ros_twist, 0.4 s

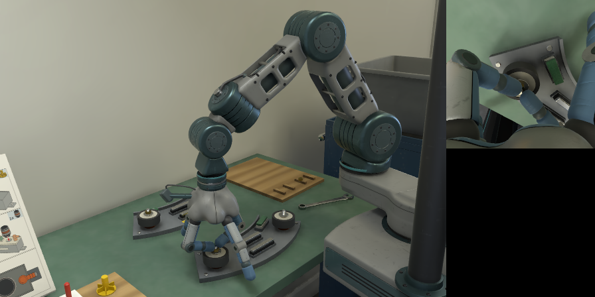R 293 362 41, 0 1 -100, 11 -99 -1, 5, tips 0 -12 128, 112 0 148, 0 12 128, -112 0 148. Camera -448 787 582, 80 -49 -34, -53 -84 -4

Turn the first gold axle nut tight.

twist: {linear: {x: 0.000, y: 0.000, z: -0.002}, angular: {x: 0.00, y: 0.00, z: -0.07}}
gripper: {position: 0.002}
thumb: {thumb_x: 0.000, thumb_y: 0.000, thumb_z: 0.000}
index: {index_x: 0.000, index_y: 0.000, index_z: 0.000}
middle: {middle_x: 0.000, middle_y: 0.000, middle_z: 0.000}
ring: {ring_x: 0.000, ring_y: 0.000, ring_z: 0.000}
